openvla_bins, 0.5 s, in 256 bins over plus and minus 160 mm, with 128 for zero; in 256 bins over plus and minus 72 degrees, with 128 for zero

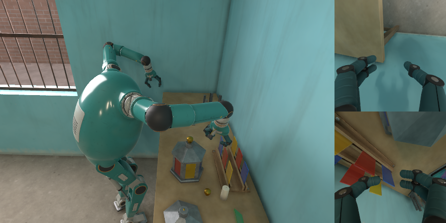R 242 142 1004, 5 64 77, -75 -48 46, 37, tips 0 -28 130, 12 26 131, -12 27 131. L -103 -211 1656, 23 67 70, -97 17 16, 60, tips 0 39 145, 12 -38 147, -12 -38 147. Base. Camera 1627, 2 -85 -53

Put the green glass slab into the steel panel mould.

137 171 58 127 173 173 76 128 128 128 128 128 128 128 128 128 128 128 128 128 128 128 122 128 128 128 128 128 128 128 128 128 128 128 128
